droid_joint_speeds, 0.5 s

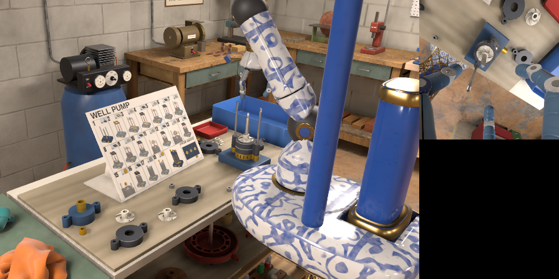R joints -19 34 -73 99 34 73 22, 423 -241 296, 0 0 -100, 10 -99 0, 87, tips 0 -52 147, 44 26 147, -45 26 146. Torso joints 578. Base. Camera -420 961 737, 60 -70 -40, -75 -66 4

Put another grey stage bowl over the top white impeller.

[0.65, 0.24, 0.59, -0.26, 0.05, -0.22, -1.21, 0.38, 0.000, 0.000, 0.000, 0.000, 0.000, 0.000, 0.000, 0.000, 0.000, 0.001, 0.000, 0.000, 0.000]
